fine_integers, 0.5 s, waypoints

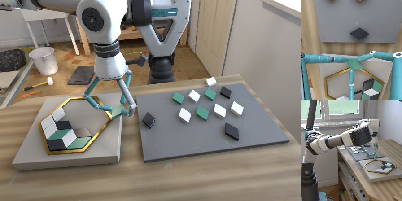R 531 -171 34, 0 0 -100, 91 -42 0, 36, tips 0 -23 165, 22 12 166, -22 12 167. Base. Camera 994 -83 458, -77 1 -63, 5 100 -5
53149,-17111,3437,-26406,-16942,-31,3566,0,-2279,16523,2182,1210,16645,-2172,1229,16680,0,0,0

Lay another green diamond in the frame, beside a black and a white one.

52730,-28538,3761,-29481,-10884,95,2076,0,-1578,16223,1083,613,16148,-1078,631,16179,-7,-3,-2
